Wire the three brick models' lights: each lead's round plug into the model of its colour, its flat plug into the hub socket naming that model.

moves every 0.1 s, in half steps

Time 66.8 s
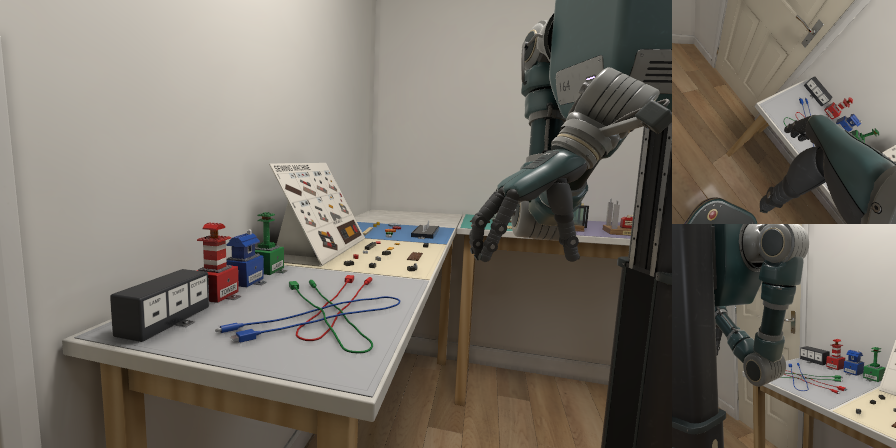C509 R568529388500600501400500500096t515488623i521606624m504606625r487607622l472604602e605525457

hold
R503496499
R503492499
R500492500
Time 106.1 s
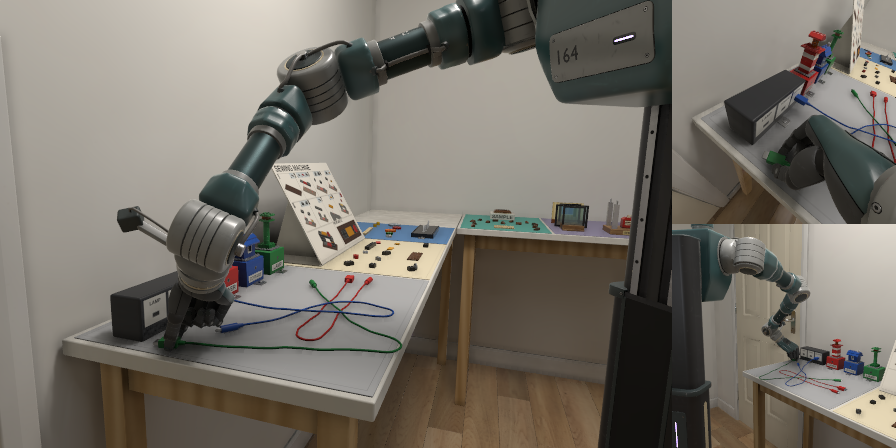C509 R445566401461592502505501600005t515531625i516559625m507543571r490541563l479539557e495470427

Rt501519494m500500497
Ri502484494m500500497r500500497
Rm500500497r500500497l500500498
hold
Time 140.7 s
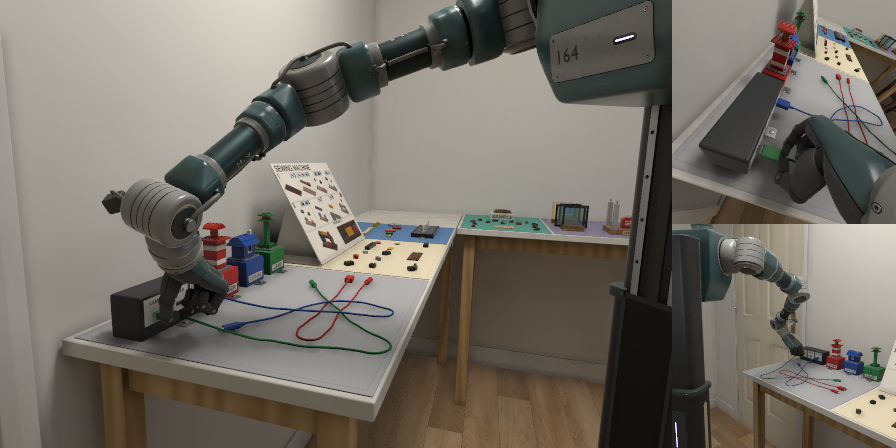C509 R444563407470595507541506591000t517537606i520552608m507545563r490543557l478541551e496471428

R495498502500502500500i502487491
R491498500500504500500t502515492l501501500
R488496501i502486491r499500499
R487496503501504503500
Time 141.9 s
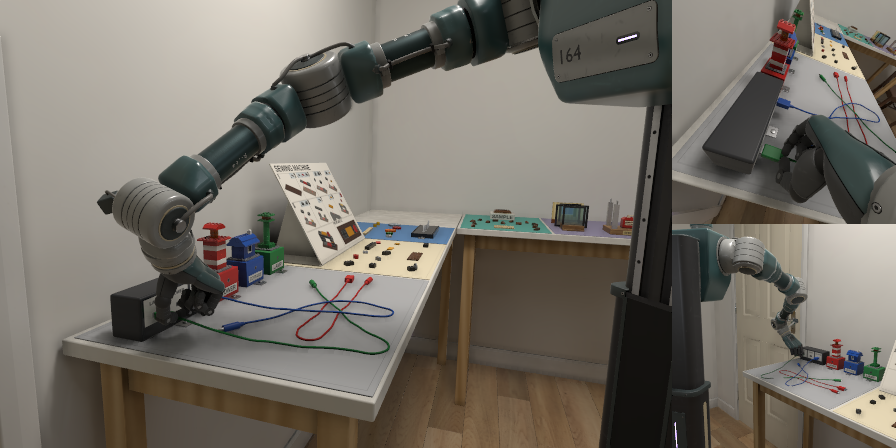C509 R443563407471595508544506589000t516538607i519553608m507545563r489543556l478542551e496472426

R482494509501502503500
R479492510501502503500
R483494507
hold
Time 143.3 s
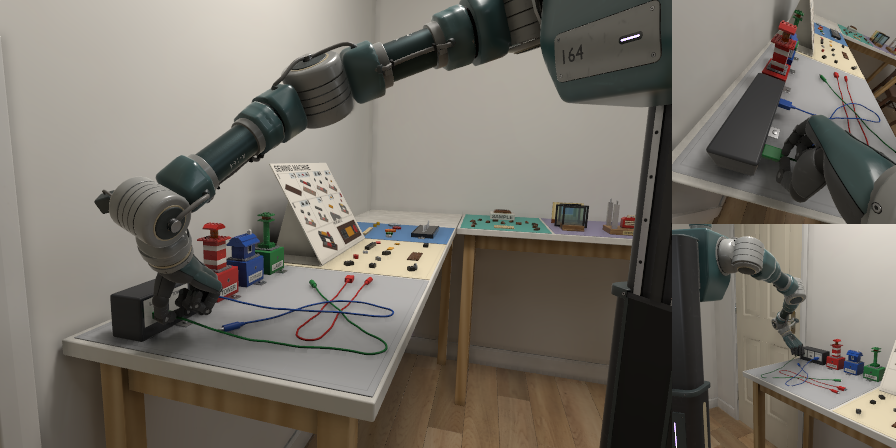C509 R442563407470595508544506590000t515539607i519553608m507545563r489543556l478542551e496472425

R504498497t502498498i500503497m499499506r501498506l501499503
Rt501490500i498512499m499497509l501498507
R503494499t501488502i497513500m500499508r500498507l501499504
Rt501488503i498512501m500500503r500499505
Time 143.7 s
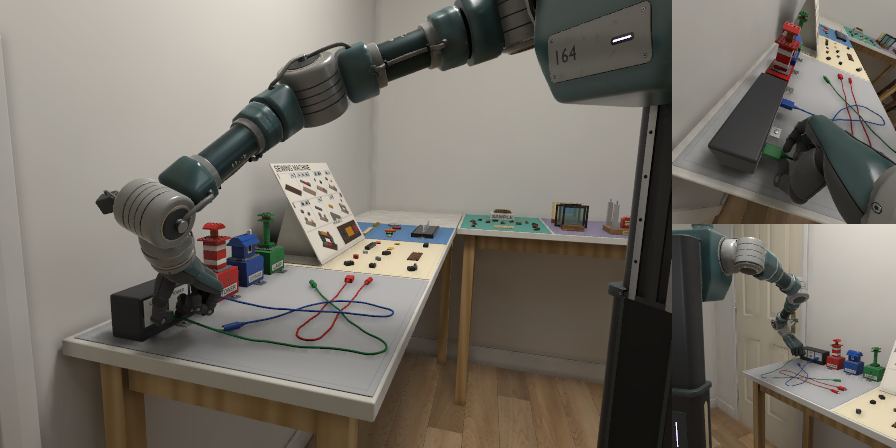C509 R442563407469595507541506591006t517531606i518563607m506542571r490541562l478540557e496471427

Rt501494501i499504501m500500502r500499503l500500502
Rt500500499m500501502r500500502
R503498499i500498500
hold
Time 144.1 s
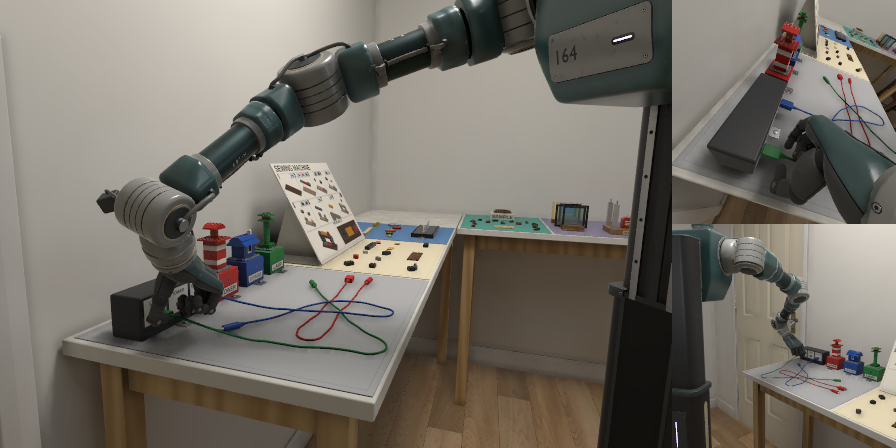C509 R442563407469595507541506591013t517527607i517567608m506543574r490540566l478540558e496471427

R504494497l500499501
R505486498
R511474501
R518462504502502501500l501500500
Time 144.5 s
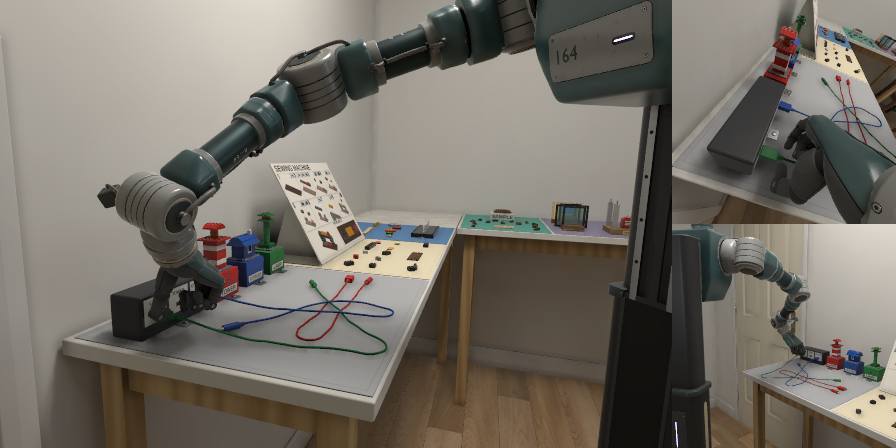C509 R443561407469595507541506591012t517528606i517566608m506544574r490540566l478539559e495469429

R529462519502510501500
R541468538502518501500
R556480559504524502500
R565492572504530502500
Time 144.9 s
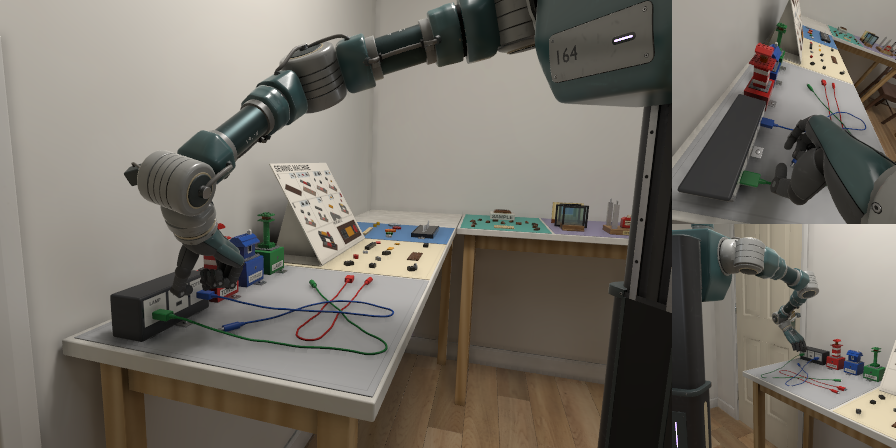C509 R451554415469594513551505586012t517528606i517566608m506544574r490540566l479539559e496465440

R567498580505534503500
R567502580505534503500
R567506580504532500500
R567508580504532500500
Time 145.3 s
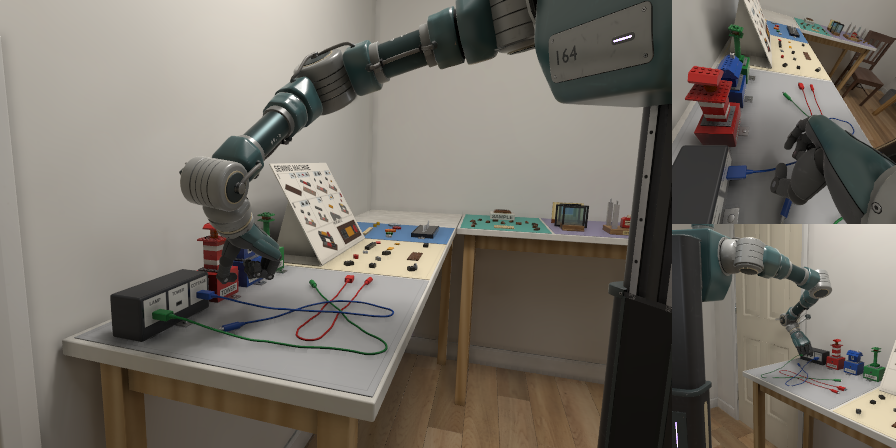C509 R465554434472593523570504571012t517528606i517566608m506544574r490540566l479539559e501464456

R567510580506534501500
R567514580506534501500
R566518579504532500500
R566518579504532500500e537496552
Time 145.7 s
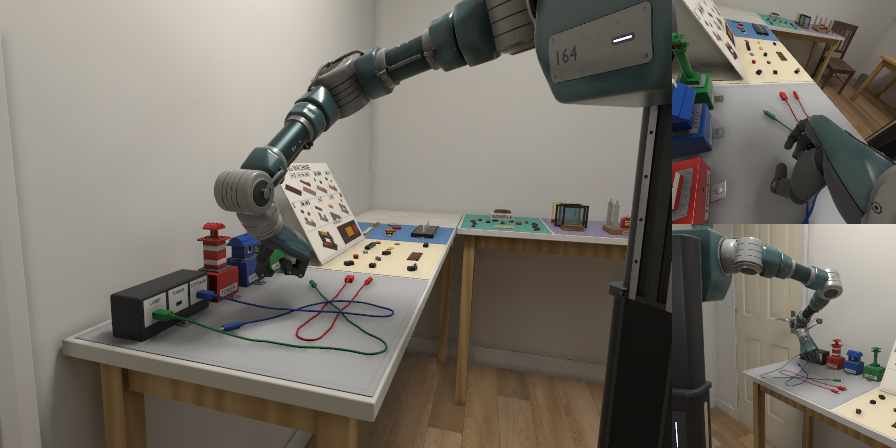C509 R479557452478592533586502552012t517528606i517566608m506544574r490540566l479539559e508464470

R565520577504532500500e532496543
R560522572504530500500
R549520558504524500500
R534512539503516499500
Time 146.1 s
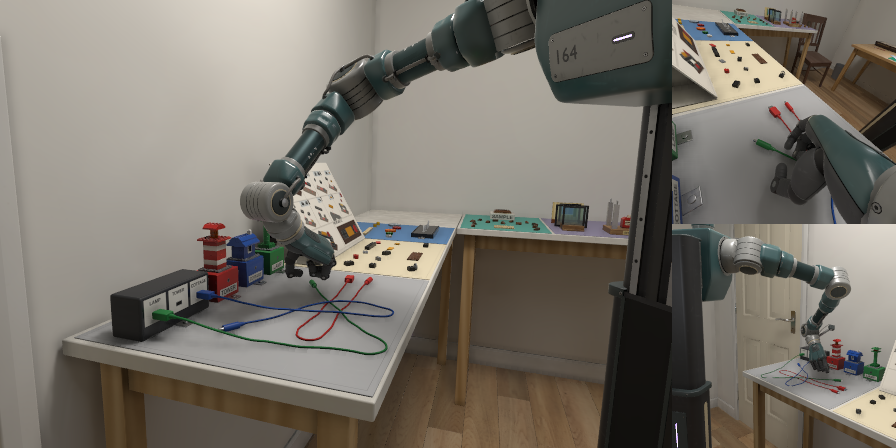C509 R491562468486591540595501532012t517528606i517566608m506544574r490540566l479539559e515463478

R521506521503510499500
hold
hold
hold
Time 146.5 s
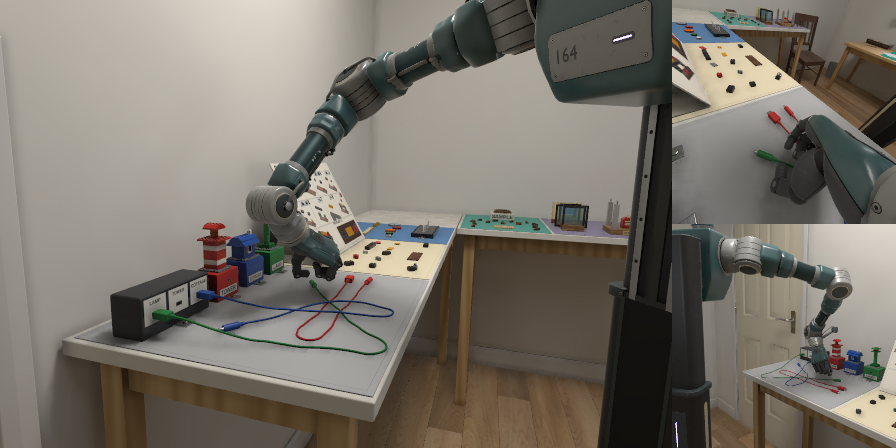C509 R494563471488590541596500528012t517528606i517566608m506544574r490540566l479539559e517464480

hold
hold
R501500498
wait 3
R501502503
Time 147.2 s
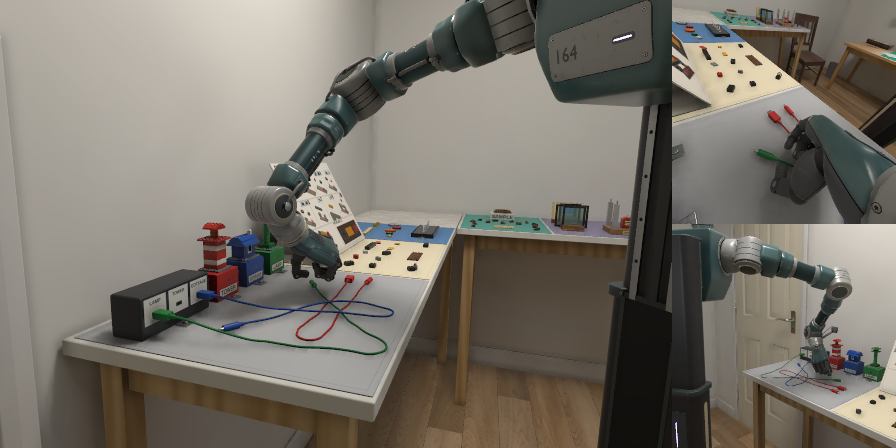C509 R493563471488590541596500528012t517528606i517566608m506544574r490540566l479539559e517464480

R502508510
R502518519
R501524525497502501500
R498526521
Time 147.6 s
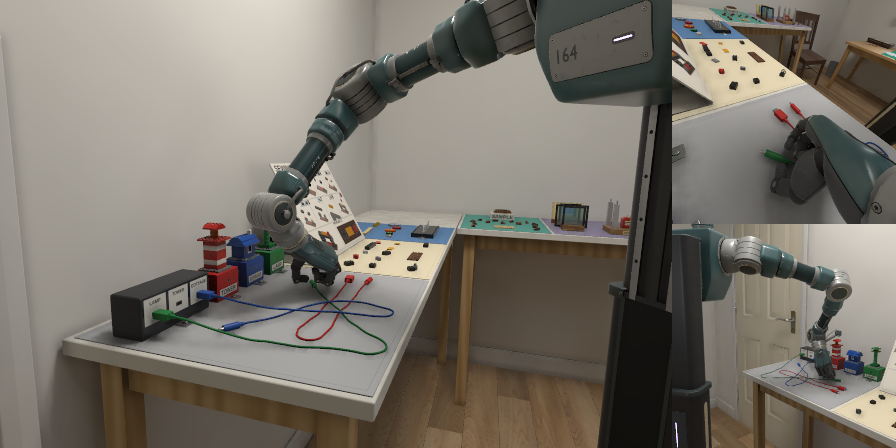C509 R493567475488591540596501527012t517528606i517566608m506544574r490540566l479539559e517465480

R499524515
R501518507
R503508504
R502502501
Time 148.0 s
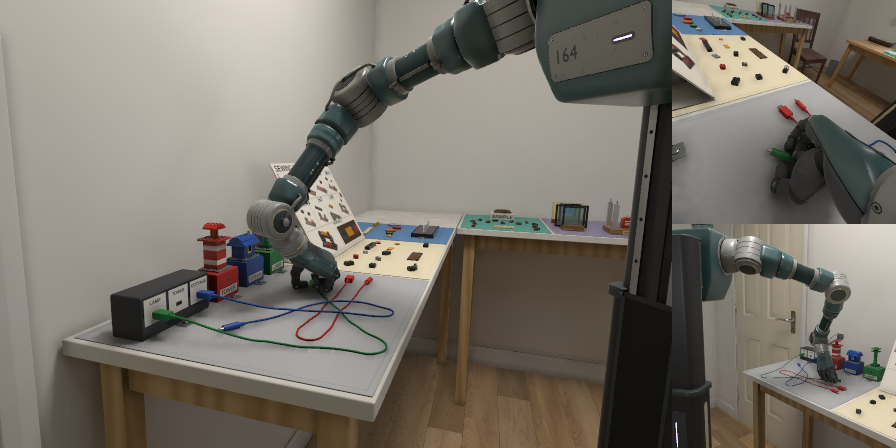C509 R493571477488591540596501527012t517528606i517566607m506544574r490540566l479539559e517467479

Rt500503500i500497500
Rt500505500i500495500
hold
Ri501495500
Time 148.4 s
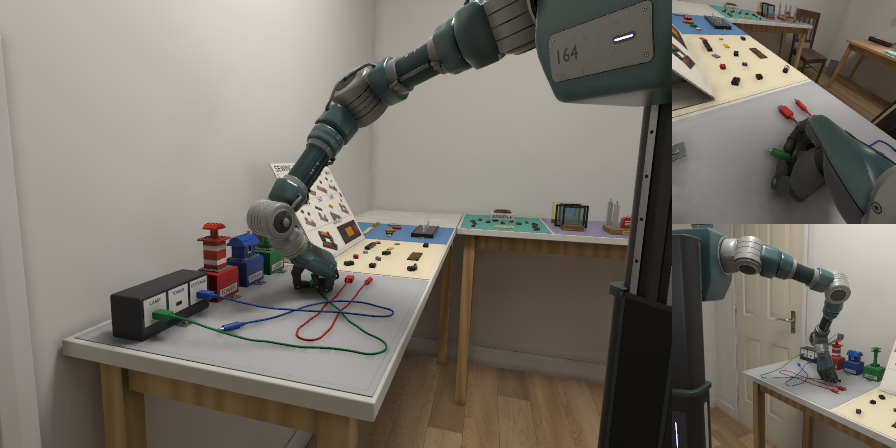C509 R493571477488591540596501527007t518531606i518562607m506544574r490540566l479539559e517467479

Ri501495500
Rt500502500
Rt500502500i500496500
Rt500503500i500496500
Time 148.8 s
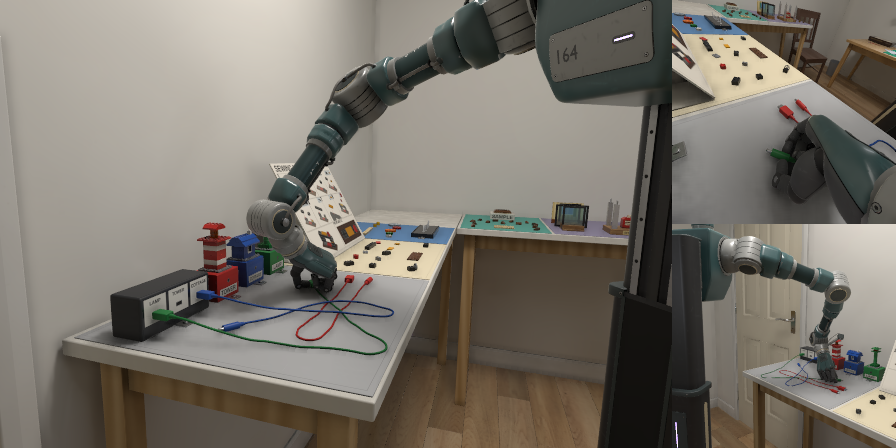C509 R492571477488591540596501527003t518533606i519558607m506544574r490540566l479539559e517467479

Ri500501500
Rt500502499i500498499r500500499
Rt500505497i501495497m500500497r500500497l500500498
Rt500507496i501491496
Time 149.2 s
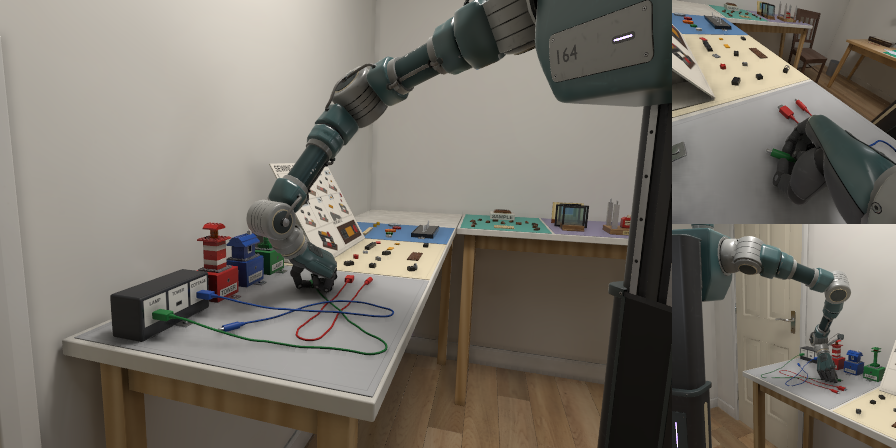C509 R493571477488591540596501527001t518535605i519557607m507544573r490540565l479539558e517467479

Rm500500497r500500497l501500497
Rt501508496i502492496m500500497r500500497
Rt501507497i502493497m500500497r500500497l501501498
Rt501506498i501494498m500500497r500500497l500500498
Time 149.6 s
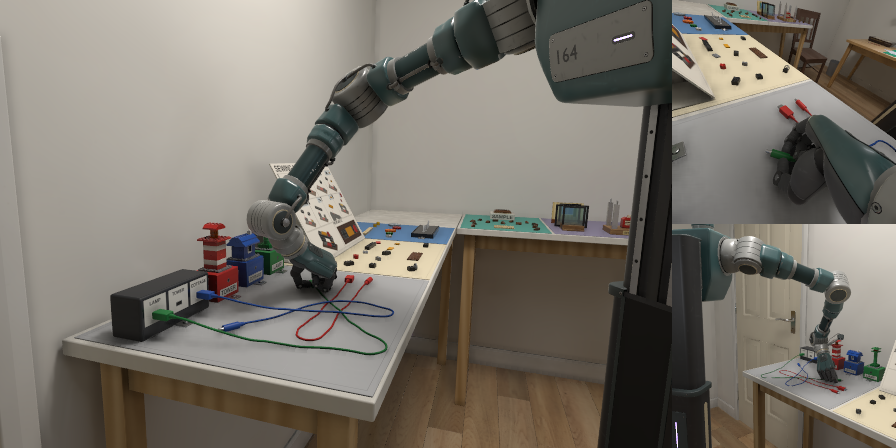C509 R493571477488591540596501527000t518535605i520556607m507544569r490540561l479540555e517467479

Rt500503499i500496499m500500497r500500497l500500498
Rt500504499i500496498m500500497l500500498
R503496499t500505498i500495497m500500497r500501497l500501498
R502488501t501506498i501494497m500500497l500501498
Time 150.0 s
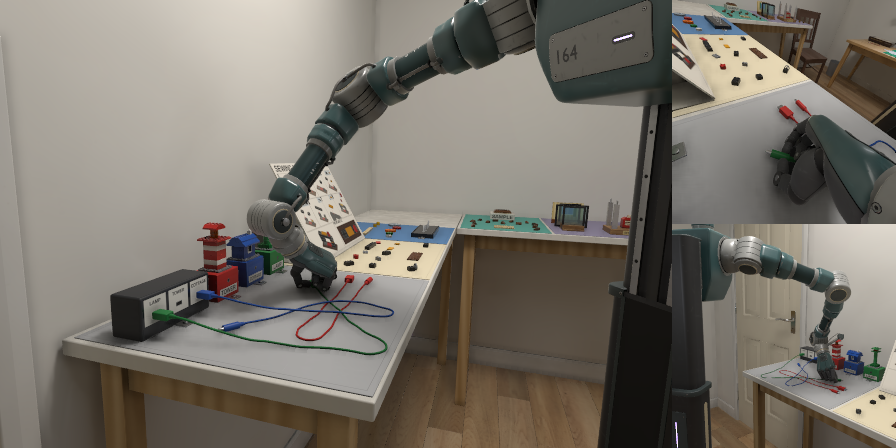C509 R493570477488591540596501527000t518535606i519556607m507544565r490541558l479540553e517467479

R500472504500496500500i501495497
R499456511500488500500t501503498i501497498m500501498r499501499l500501499
R498450526502472501500m500501499
R495452542502458501500i500496498m500501500r500502499
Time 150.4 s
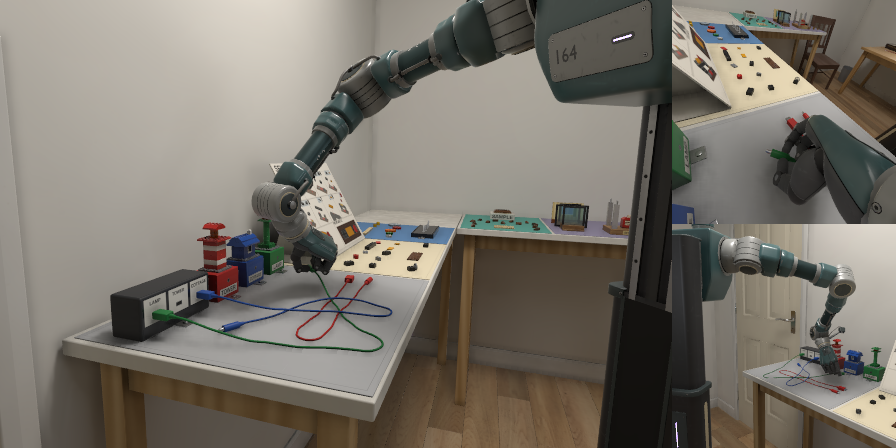C509 R491561481482591538591501541001t518535606i519557607m507545563r490542557l478541551e520462484

R491462554503448499500t500503499
R489472559503442499500
R488484561502440501500t500504499
R488494561500442500500
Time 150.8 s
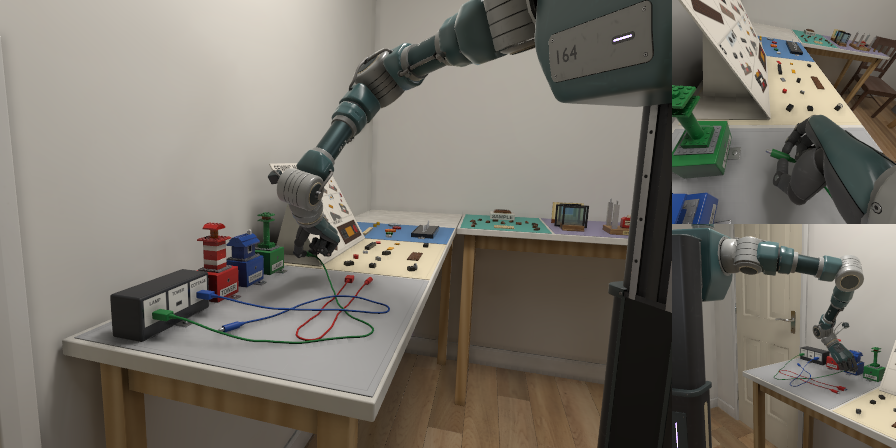C509 R488557494468590528566500575002t518534606i519556607m507545563r490543556l478541551e529455492

R487504558500446500500t501505498i501495498r499500500
R483512552502452501500t501506497i501494497
R476520539502468501500t501507496i502493496m500500499
R471522526502482501500t501508496i502493496
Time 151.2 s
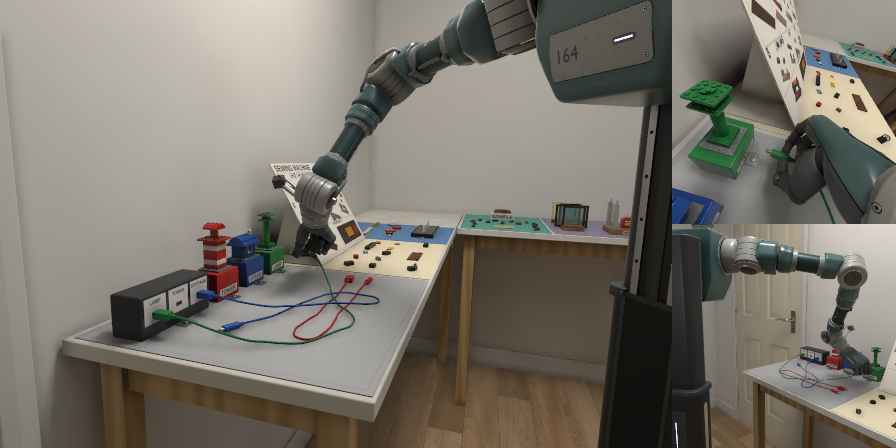C509 R483559504462590518542500591001t518535606i519556607m507545563r490543556l478541551e535453496

R473516514t501509496i502492496
R484510505t500507497i500493496r500501499
R495504502t500504499i499496498l500501499
Rt500503499
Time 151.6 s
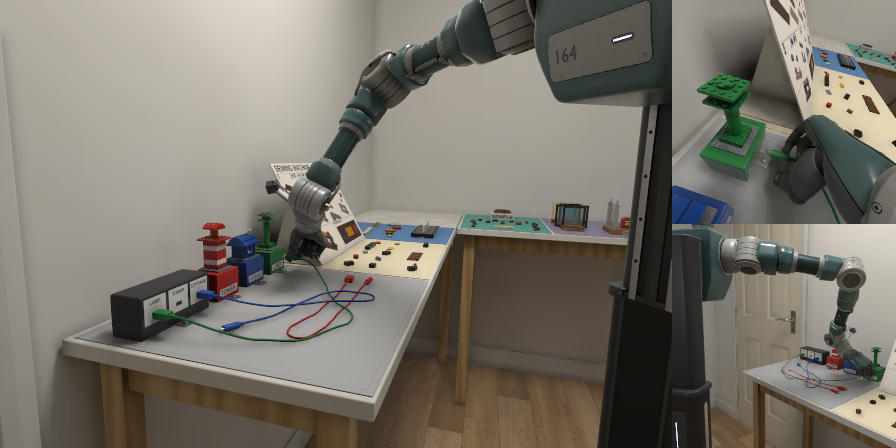C509 R479562506461590517539499592001t518535606i519556608m507545562r490543556l478542551e533455495

Ri501497498m500500501
Rr500500501l501499501
Rt501504498
R497500501500496500500
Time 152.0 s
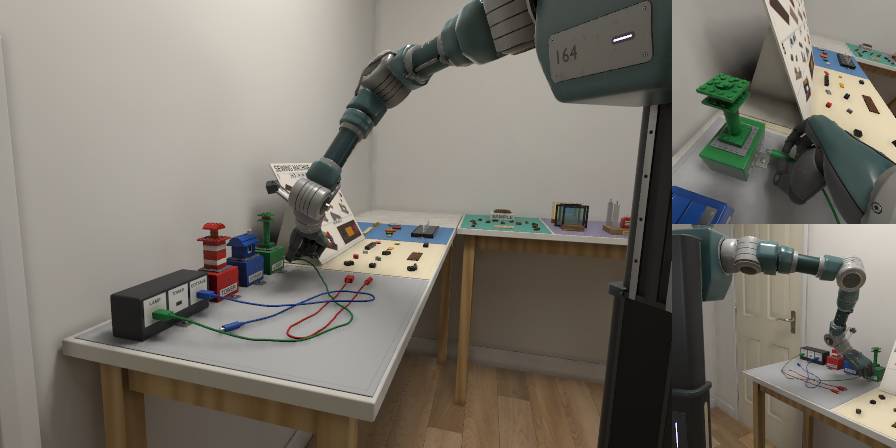C509 R479562506461590517539499592002t518534606i519556607m507545563r490543556l478541551e533455495

R492502503497492501500
R491502505497492501500
R494500504500494500500
R495500502
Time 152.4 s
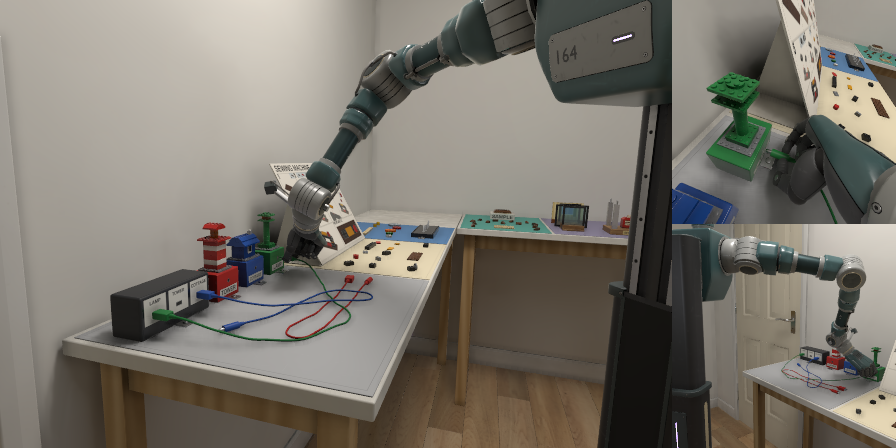C509 R477563507460590514534500594002t518534606i519556607m507545563r490543557l478541552e533455495

R496500500
R495498502
R495496502
R495498502
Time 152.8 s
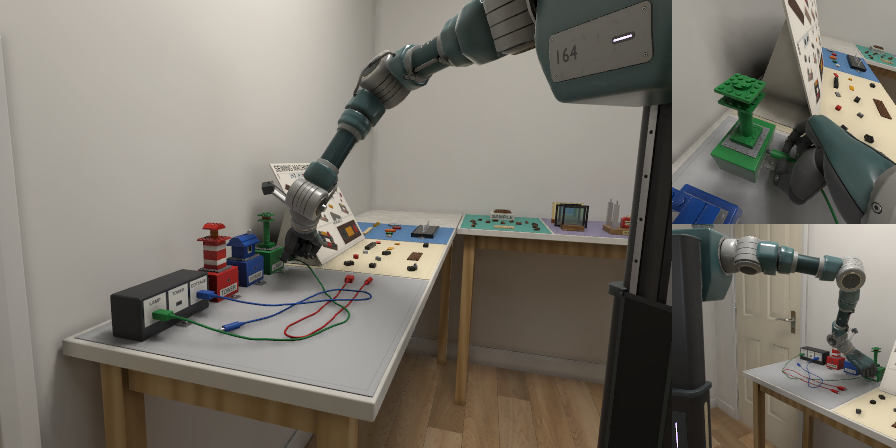C509 R475563507460591514534500594001t518534606i519556607m507545563r490543557l478541552e532456494

R496498500e489498495
Rt501505498i500496498
Ri500495498r500500499
R500498500t502506497i501494497
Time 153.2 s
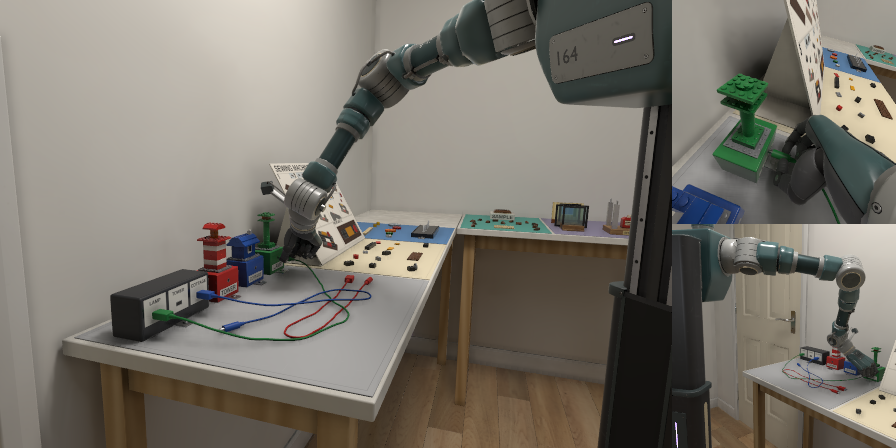C509 R475563507460590514534500594001t517535606i519556607m507545563r490543557l478541552e531455494

Rt501507497i501493497m500500499l500501499
Rt502511495i502490495m499500500
R496498500500506500500t503518490i504484490m500500501r500500501l500500501
R493496501500510500500t504523485i505480485m500500501l500500501
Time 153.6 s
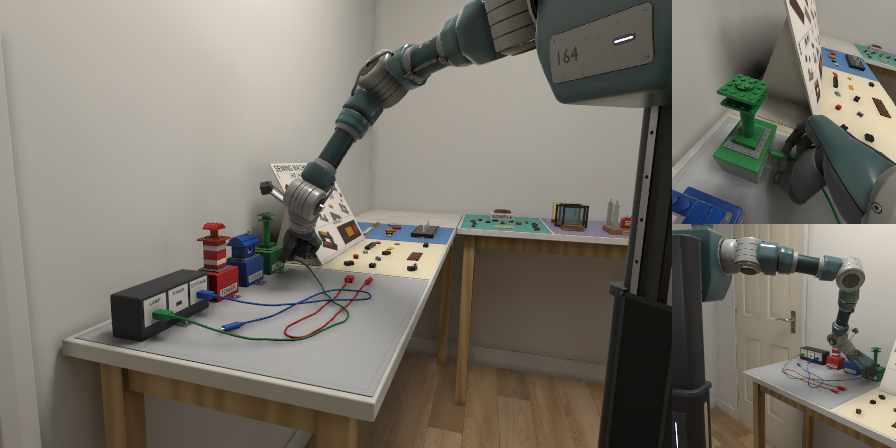C509 R474563507460591515536500593000t517535606i519556608m506545564r490543557l478542551e531455493

R488496501500510500500r499500500
R487496505499510502500t504524485i505478484m500500499r500500499l500500499
R487496505499510502500
R484496505502508501500t505523485
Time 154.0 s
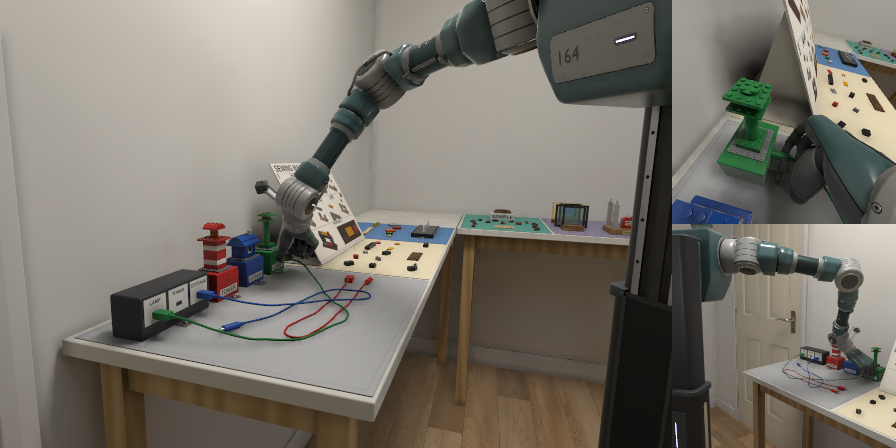C509 R473563507462591517542501591000t516536606i519556608m506545563r490543556l478542551e529456492

R484496505
R484496505
hold
hold
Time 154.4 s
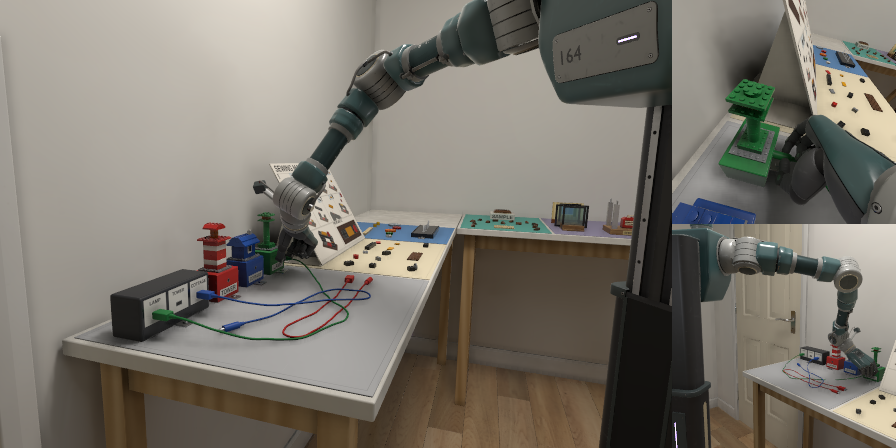C509 R473563508462591518543500590000t515536606i519556608m506545563r490543556l478542551e528457491

R496498503499496502500t503512493i503488492
R504498500499492502500t501500500i500499500
R505498498500494500500t500499500i500501500
Rt500498500i500502500
